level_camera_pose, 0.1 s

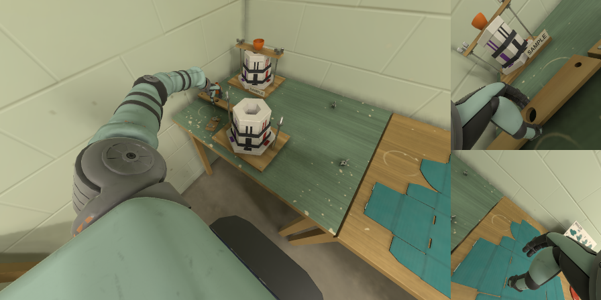R 475 371 63, 0 100 0, 88 0 47, 50, tips 13 8 105, 18 71 105, 4 71 106. L -98 531 700, 0 100 0, -64 0 -77, 39, tips 13 -11 104, 18 -62 106, 4 -63 105. Base. Head 42 50. Camera 562, -8 83 56, 100 10 0
R619593266500600500588500547050t500500500i500500500m500500500 L476633425500600500436500423039t500500500i500500500m500500500 B500500500 E500500

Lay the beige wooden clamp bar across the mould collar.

R619593266500600500588500547051 L476621425500600500436500423024t502478496i500514496m500508498
